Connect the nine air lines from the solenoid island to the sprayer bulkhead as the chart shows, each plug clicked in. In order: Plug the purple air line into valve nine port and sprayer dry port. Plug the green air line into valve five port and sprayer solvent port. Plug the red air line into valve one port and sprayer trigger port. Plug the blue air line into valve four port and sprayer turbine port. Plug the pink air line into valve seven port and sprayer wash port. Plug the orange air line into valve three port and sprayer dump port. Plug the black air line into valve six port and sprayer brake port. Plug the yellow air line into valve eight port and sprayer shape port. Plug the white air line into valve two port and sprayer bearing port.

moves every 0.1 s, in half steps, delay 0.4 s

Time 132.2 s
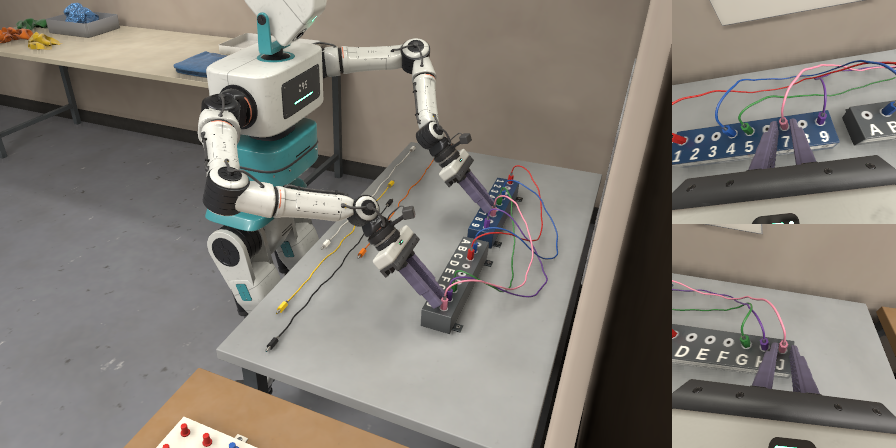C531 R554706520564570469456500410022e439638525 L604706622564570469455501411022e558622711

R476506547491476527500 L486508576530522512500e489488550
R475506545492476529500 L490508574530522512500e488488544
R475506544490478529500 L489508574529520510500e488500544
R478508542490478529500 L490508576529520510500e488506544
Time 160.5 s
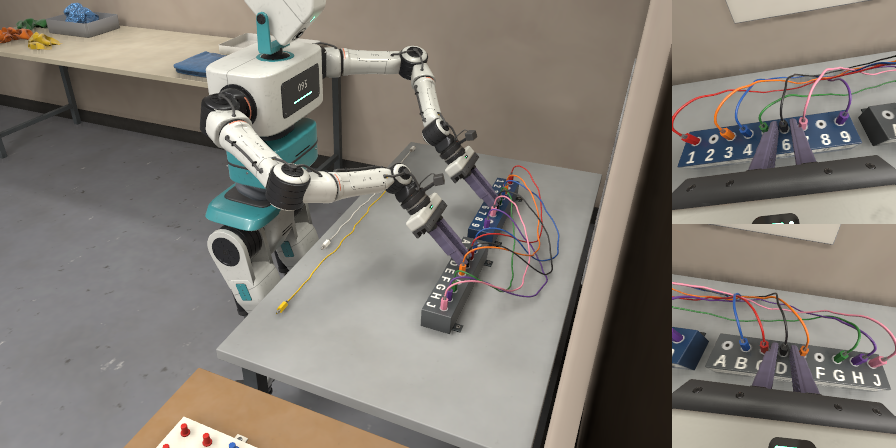C531 R577710559564571469456501410022e473646541 L611709628564570468456500410022e558633718

R428480502494484523500 L445482538522516509500
R428492495491480527500 L448494539527520509500
R430502490490478529503 L454502538529520510503e495464509
R431506487488478530500 L455506535529520510500
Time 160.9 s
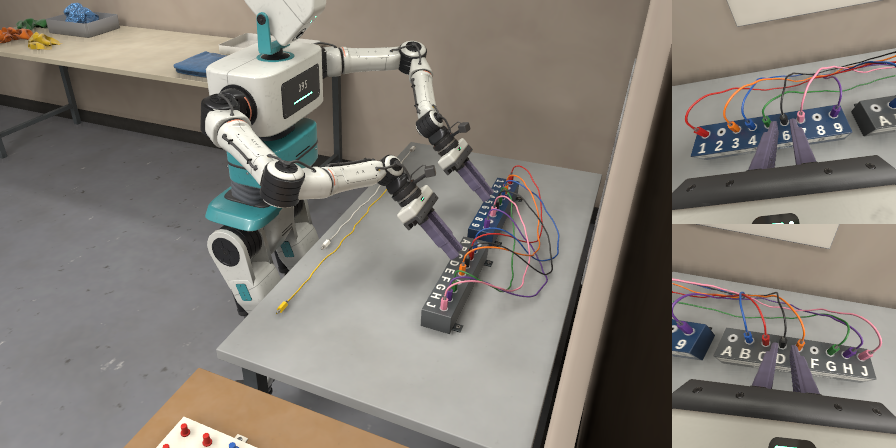C531 R568703561562573470459497409022e468641536 L603703633561573469452503412022e557628724

R434508488488478530500 L457506534529522510500
R436508487491480531500e479472488 L459508535530522512500
R435508485491480531500 L461508535530520512500
R437508484490478529500 L461510535529520510500
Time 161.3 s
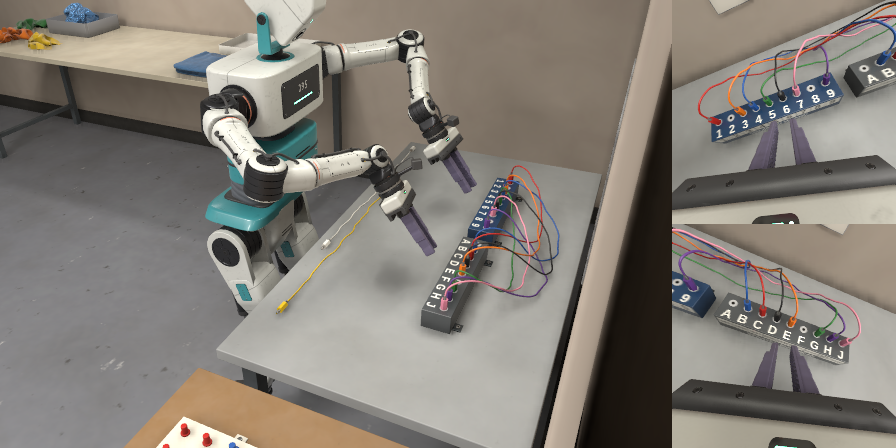C531 R551703559549583473479481404022e461635532 L591703642551583477437518425025e556621727

R437510484490478529500 L462510536529522510500
R436508482490480529500 L462510536529522510500
R437508484490480529503 L461510535529520510503
R438510482490478529500 L461508535529520510500
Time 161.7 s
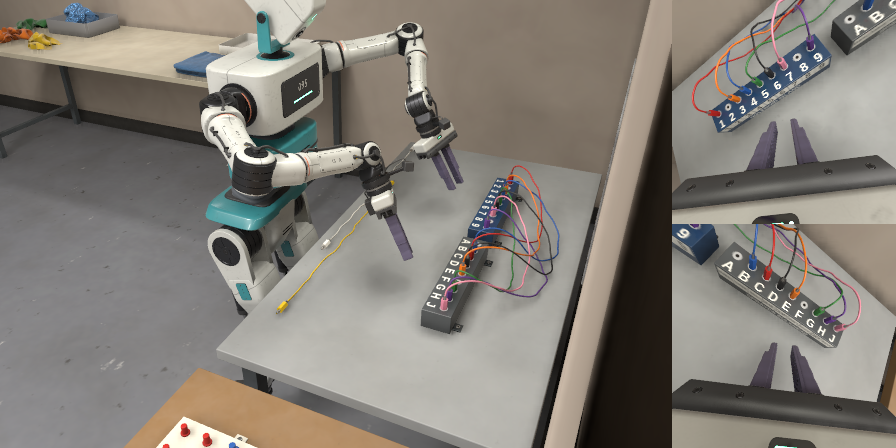C531 R536705556533590473501471404025e456630529 L583705650541591490424528441025e556616727

R438510482490478529500 L464508535529520510500
R437508484490480529500 L464508535529520510500e501486479
R438506483490480529500e496488500 L464508535529522510500e501486475
R438508482490478529500e497488499 L464508535529522510500e501492475
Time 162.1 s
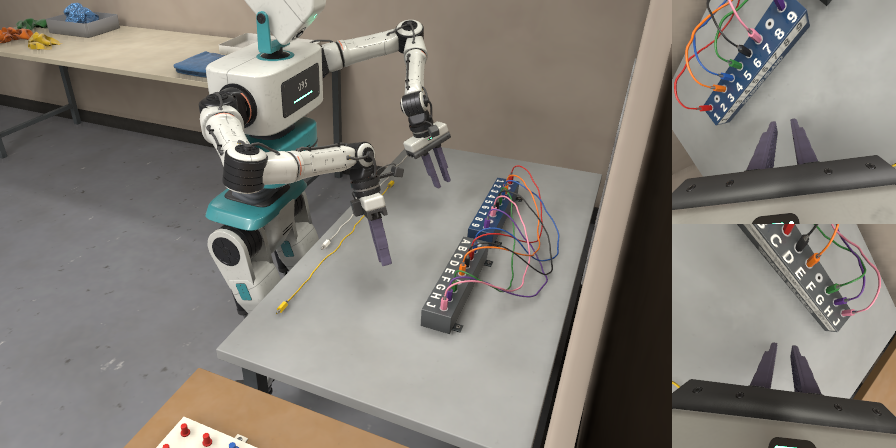C531 R524706553519594471521467408028e452628528 L575706657534594503415532459025e556614725

R438508482489478528500 L464508535529520510500e503496474
R438508482488480530503 L464508535529520510500e503498470
R439508481488480530500 L465510537529520510503e503500470
R438510482490478529500 L465510537529520508500e502502468
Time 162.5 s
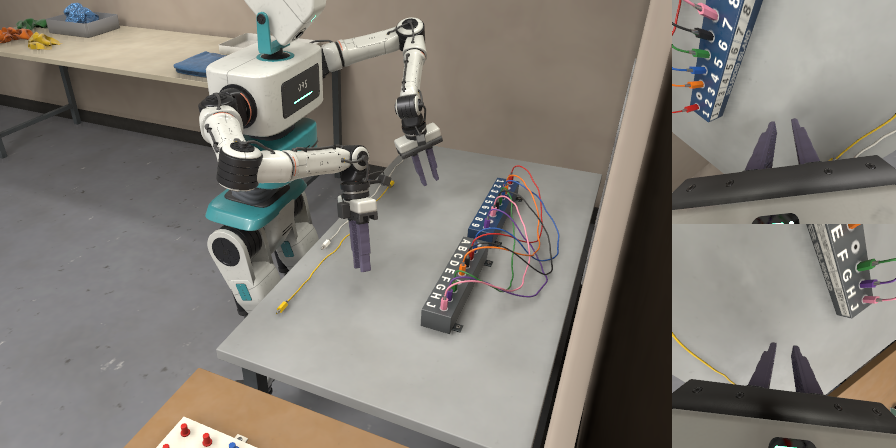C531 R510708549504594465543467416028e450626527 L567708665529594518407532482028e556612720

R435510481490478529500 L464510535529520508500e502504463
R436510478489480528500 L462510536529520510500
R437512480489480528500 L463512538529522510500
R435512481490480529500 L465514537528522511500
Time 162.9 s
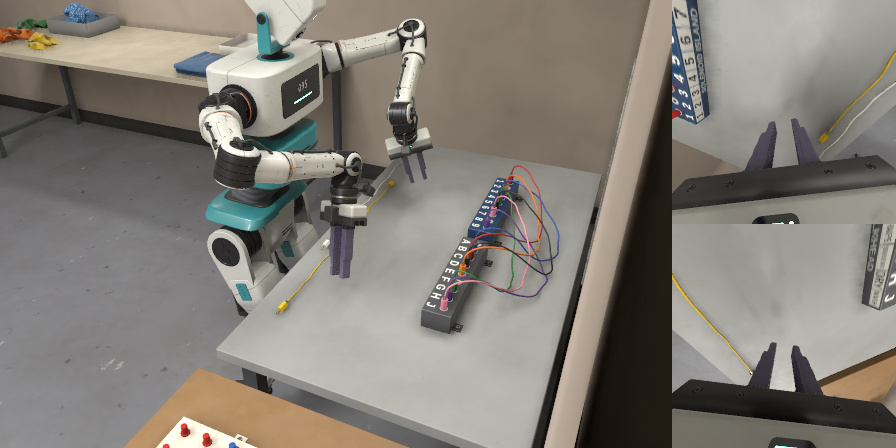C531 R496710545490590457564473428031e449626527 L559710673527590535404527504031e557612713

R435512481490478529500 L463514538528520511500
R437514480490478529500 L465514537529520510500
R442514482491482527500 L467512534526518507500
R453512485493486521500 L473510527521514507500
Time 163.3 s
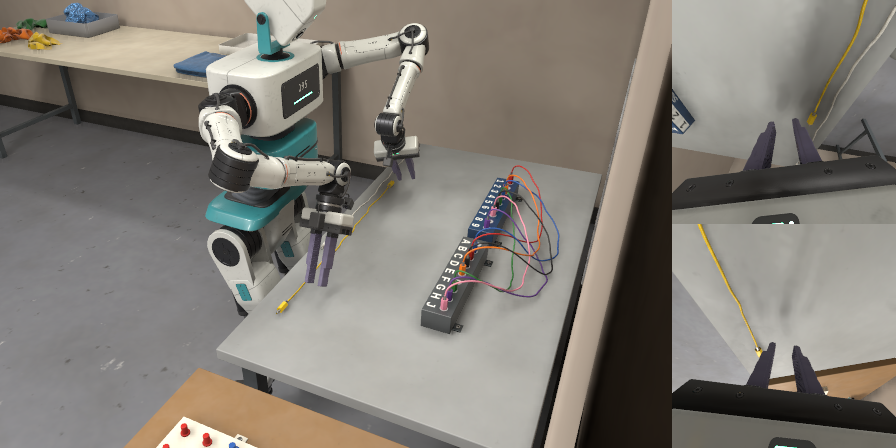C531 R479713539477581446581485443031e447627526 L550713683527581551405515527031e557614705

R465508488494490514500 L480508519514510506500
R479504493495494509500 L490506512508506503500
R488502497498496505500 L494504505505504502500
R495502498 L496502502
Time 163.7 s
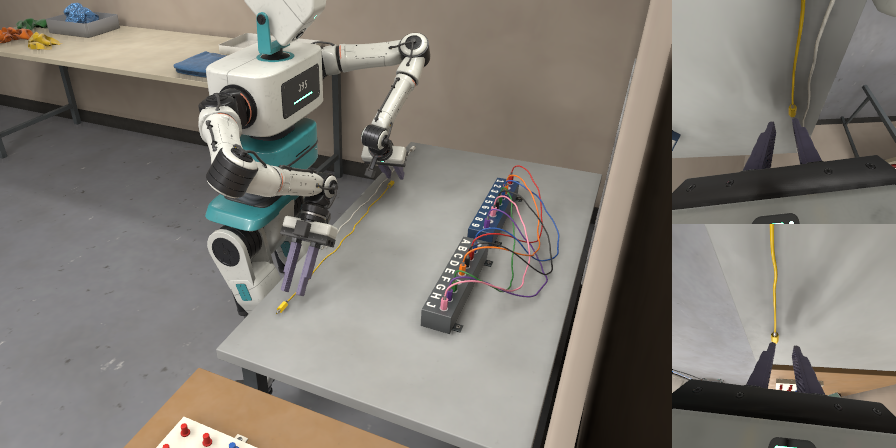C531 R468716536472573438589496455031e446630526 L543715689530573561408504540031e557619696

L498500501
R500500500501500502500 L499500503500500500500
L500500500
hold
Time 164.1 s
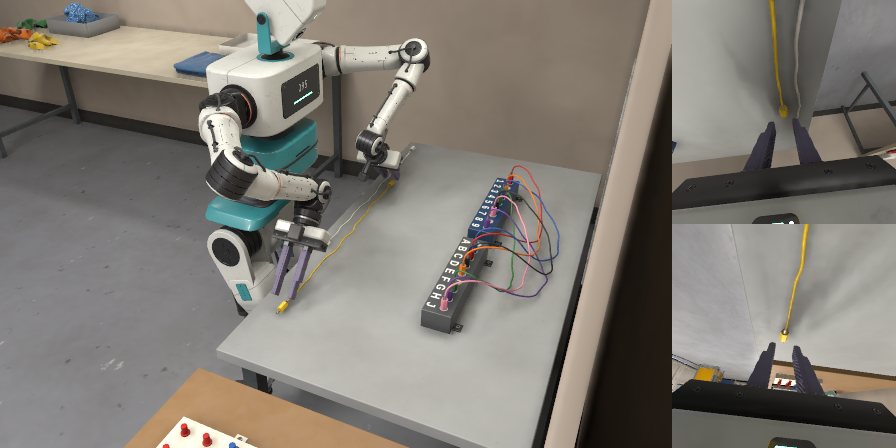C531 R465716535471571436591500458031e446631526 L542716691531571563410500543031e557621694

hold
R497512499499502498492 L498512501500502500492
R496524500499504498500 L499524503
R497526499e513508505 L501526502
R499522498 L500522500
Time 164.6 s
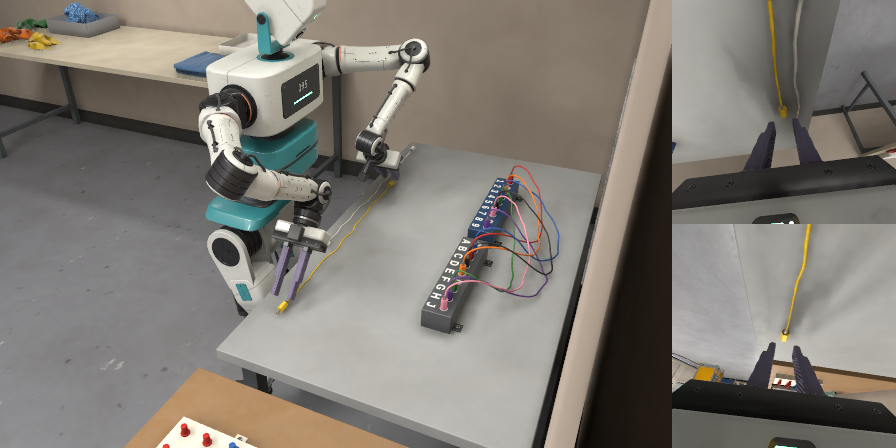C531 R465716535470571436591501458031e446631526 L542716691531571563410500543031e557621694

R500518500 L500520500
R498518501 L498518501
L500510500
hold
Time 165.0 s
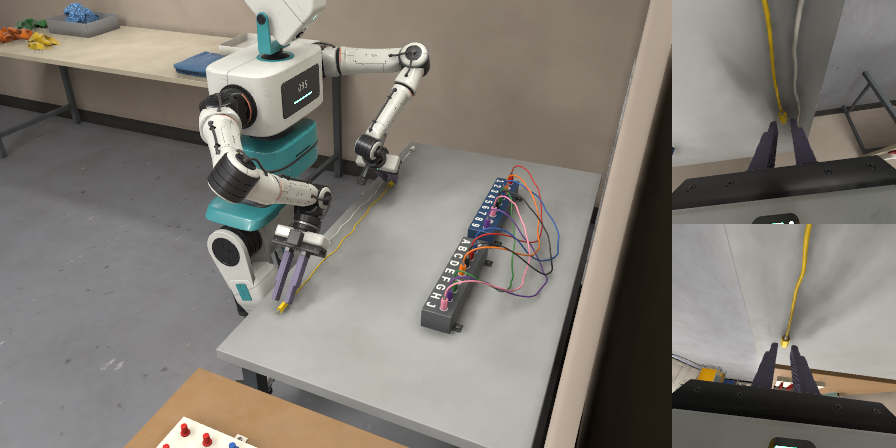C531 R464721535469571436590500456023e448633527 L542721691531571563410500544023e556625693

R500502500
R500502500500500500477 L500502500500500500476
hold
hold
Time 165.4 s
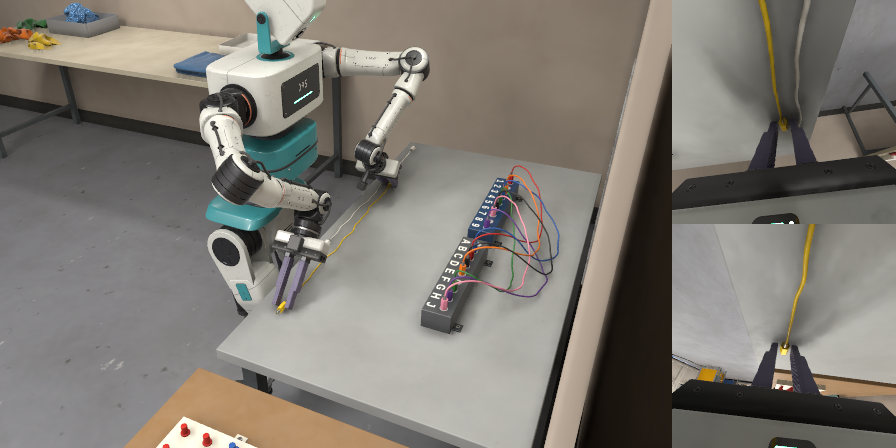C531 R464724535469571436590500456023e449634527 L541724691531571563410500544024e556627692

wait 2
R502502499500500500500
R504498498 L502498499
R510478502503502496500 L503478492496498500500e499472503
R517454507503506492500 L506452484492496497500e501456515
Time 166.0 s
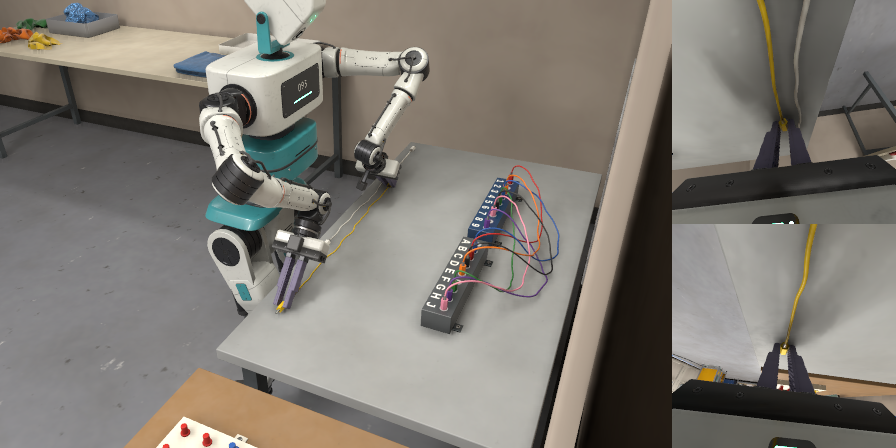C531 R464724535469570436590500456014e449634527 L541724691531571563410500544015e556627692

R529436506505510487500 L516434474487490495500e501444533
R547426500506514484500 L532426469484486494500
R564428491506518479500 L550428462481484494500
R578434482506518477500 L565434459476482492500
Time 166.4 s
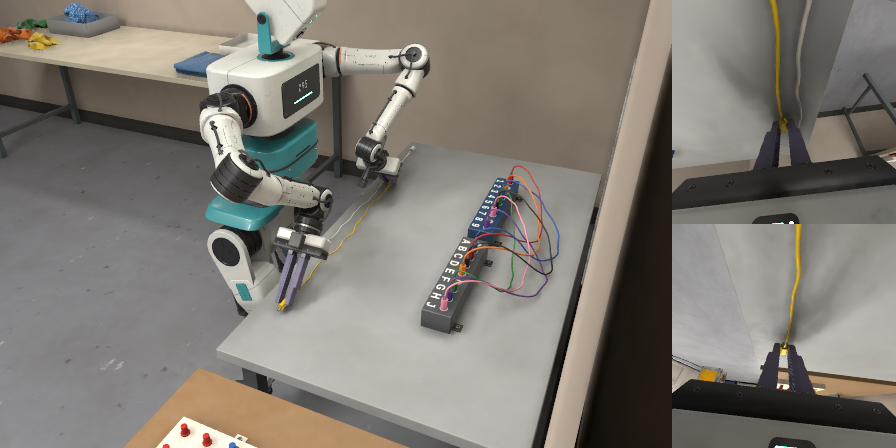C531 R466719535470572438589498454014e447631526 L542718689531573561410502543014e556622694

R584438477509518473500e489466501 L573440458475480490500
R586442476509520473500e496466502 L577444458475480490500
R587446473509520473500 L581446456473480491500
R591448473508518471500 L584446457472480489500
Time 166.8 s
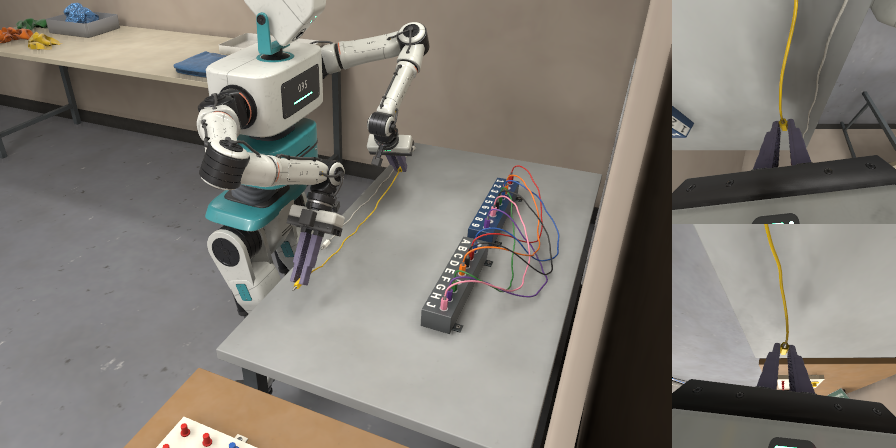C531 R482701533475581447580486442014e443623526 L554701680527582551405514528014e556609705

R591448473507520472500 L584448457472480489500e492480524
R591448471507520472500 L584448457472480489500
R591450471508520471500 L585450456472480489500
R591454471510520471500 L584454457472480489500
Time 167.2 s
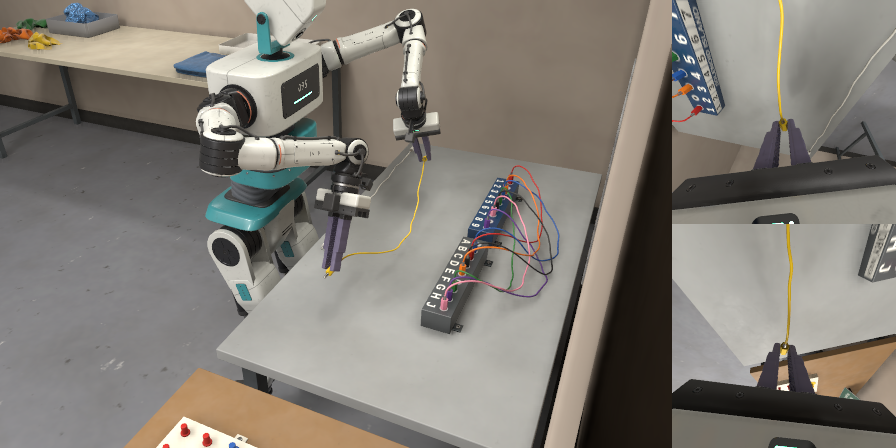C531 R502689527486589456565475429014e443617526 L573689670526589538403525508014e554603714

R591458471510520471500e525488510 L581458456471480487500
R588462470507520470500e528488511 L581462456471480487500
R584466472507522470500e528494511 L579466457471480490500
R582472471507522470500e528498511 L576470459471480490500
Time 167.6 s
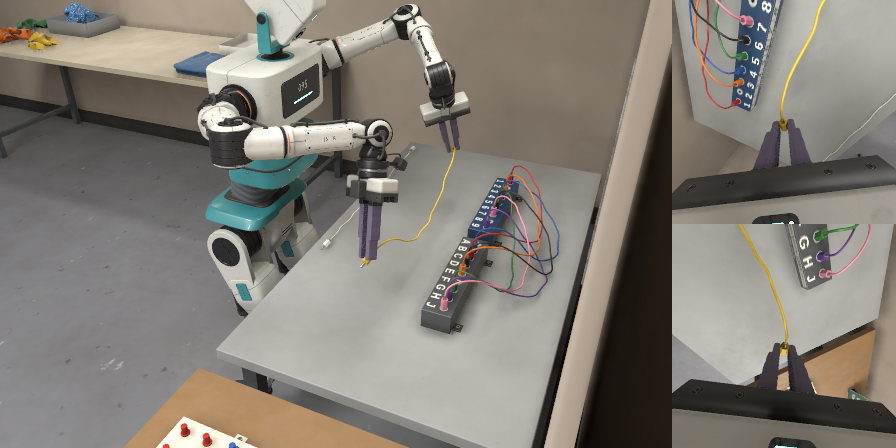C531 R520679522497593464549470418014e449615528 L589679661527593525405530489014e553601716

R579478470507520470500 L574476460471478487500
R575482472508520471500 L570480461471478487500e504506485
R572488474508522471500 L566486461471480490500e503508488
R569492473507522470500 L564494462471480490500e505516488
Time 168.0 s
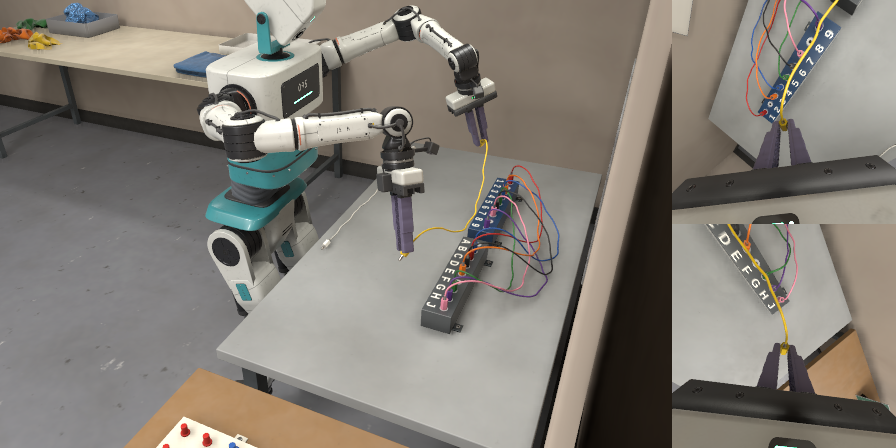C531 R541670514514594470525467409014e456613531 L609670651532594507412532464014e554602714

R566500475507520470500 L560500464471478487500e507518488
R564506480509520469500 L555504462471478487500e506518490
R563510487509522469500 L547508455471480490500e505518487
R563514496508522471500 L539514452471480490500
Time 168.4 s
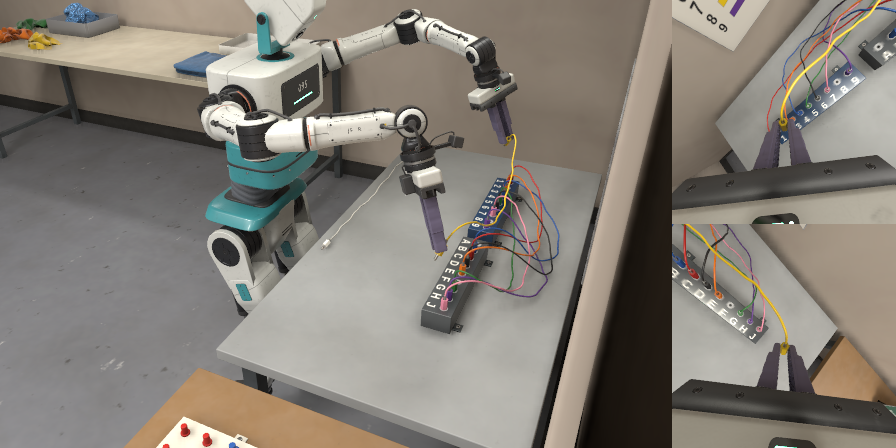C531 R557667508530592473502471404014e462614534 L624668643539592492423528443014e555605711

R562522512508522471500 L528520444471478490500
R560526526508522471500 L515526435471478490500
R555534549508520471500 L494534425472480489500
R550542571507516474500 L474542415475482490500
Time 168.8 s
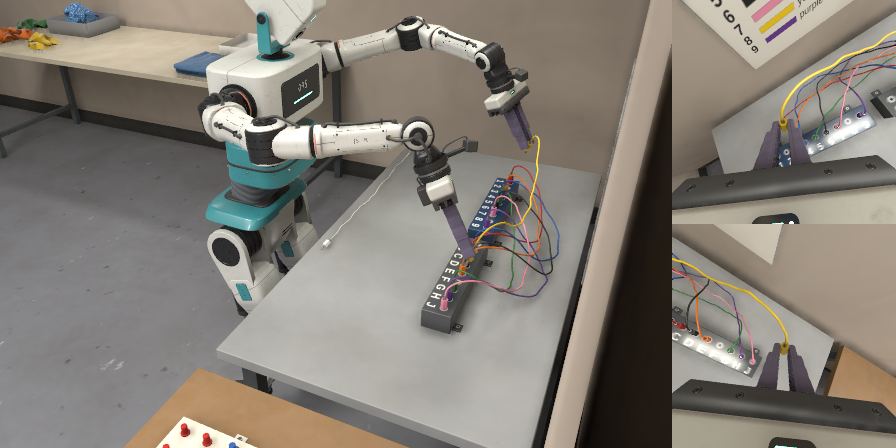C531 R571670506545585473481480404014e466618535 L634670633549585480436519426014e556609707

R537546584506514477500e509518505 L456546419479484493500e499514465
R519544589506514481500 L439544430481486494500e497506470
R488534588506512486500 L420534455484490494500e498498492
R456526584505508488500 L407524483488492497500e501494511
